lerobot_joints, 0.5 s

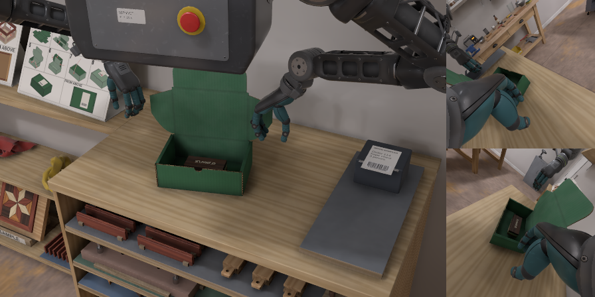R joints 24 55 -70 120 50 -49 -20, 297 -127 151, -2 -14 -99, 18 97 -14, 44, tips 15 18 124, 21 76 125, 4 78 125, -12 78 122. L joints 27 71 -64 111 91 -61 -90, 310 297 167, 6 13 -99, 44 89 14, 37, tips 15 -21 124, 21 -73 125, 4 -73 125, -12 -74 122. Torso joints 717. Base. Camera -904 -357 897, 81 24 -54, 28 -96 -2
{"right_j1.pos": 23.6, "right_j2.pos": 55.4, "right_j3.pos": -70.2, "right_j4.pos": 120.2, "right_j5.pos": 50.2, "right_j6.pos": -48.6, "right_j7.pos": -20.2, "right_grip.pos": 46, "right_thumb_x.pos": 15.2, "right_thumb_y.pos": 18.3, "right_thumb_z.pos": 124.4, "right_index_x.pos": 20.9, "right_index_y.pos": 76.4, "right_index_z.pos": 125.4, "right_middle_x.pos": 3.9, "right_middle_y.pos": 77.8, "right_middle_z.pos": 125.2, "right_ring_x.pos": -12.4, "right_ring_y.pos": 77.7, "right_ring_z.pos": 121.5, "left_j1.pos": 26.6, "left_j2.pos": 71.4, "left_j3.pos": -64.2, "left_j4.pos": 110.7, "left_j5.pos": 91.4, "left_j6.pos": -60.6, "left_j7.pos": -89.7, "left_grip.pos": 38, "left_thumb_x.pos": 15.4, "left_thumb_y.pos": -21.1, "left_thumb_z.pos": 124.3, "left_index_x.pos": 20.6, "left_index_y.pos": -72.5, "left_index_z.pos": 125.2, "left_middle_x.pos": 3.9, "left_middle_y.pos": -73.3, "left_middle_z.pos": 124.9, "left_ring_x.pos": -12.4, "left_ring_y.pos": -73.5, "left_ring_z.pos": 121.7, "t1.pos": 717.3, "forward.pos": 0.0, "left.pos": 0.0, "turn_left.pos": 0.0}

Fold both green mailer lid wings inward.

{"right_j1.pos": 32.5, "right_j2.pos": 55.3, "right_j3.pos": -72.3, "right_j4.pos": 114.5, "right_j5.pos": 71.4, "right_j6.pos": -55.1, "right_j7.pos": -51.4, "right_grip.pos": 44, "right_thumb_x.pos": 15.2, "right_thumb_y.pos": 17.9, "right_thumb_z.pos": 124.5, "right_index_x.pos": 20.9, "right_index_y.pos": 75.4, "right_index_z.pos": 125.4, "right_middle_x.pos": 3.9, "right_middle_y.pos": 76.4, "right_middle_z.pos": 125.2, "right_ring_x.pos": -12.4, "right_ring_y.pos": 76.0, "right_ring_z.pos": 121.5, "left_j1.pos": 29.9, "left_j2.pos": 67.5, "left_j3.pos": -64.4, "left_j4.pos": 108.3, "left_j5.pos": 90.5, "left_j6.pos": -69.7, "left_j7.pos": -99.0, "left_grip.pos": 38, "left_thumb_x.pos": 15.5, "left_thumb_y.pos": -21.0, "left_thumb_z.pos": 124.3, "left_index_x.pos": 20.5, "left_index_y.pos": -72.6, "left_index_z.pos": 125.1, "left_middle_x.pos": 3.9, "left_middle_y.pos": -72.6, "left_middle_z.pos": 124.9, "left_ring_x.pos": -12.4, "left_ring_y.pos": -73.8, "left_ring_z.pos": 121.7, "t1.pos": 717.3, "forward.pos": -0.1, "left.pos": -0.1, "turn_left.pos": 0.0}
